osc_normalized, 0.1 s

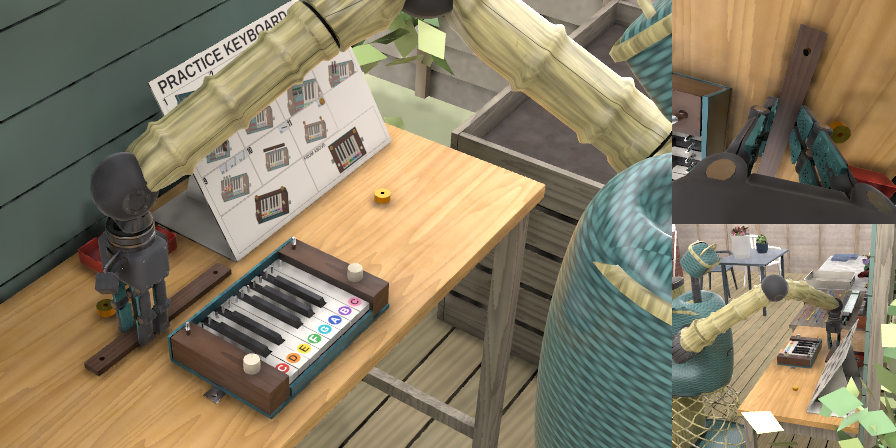R 693 281 23, 0 0 -100, 100 -1 0, 27. Camera -189 1018 1049, 47 -64 -61, -80 -60 0

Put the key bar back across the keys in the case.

[-0.034, -0.029, 0.078, 0.000, 0.000, 0.000, 1.00]
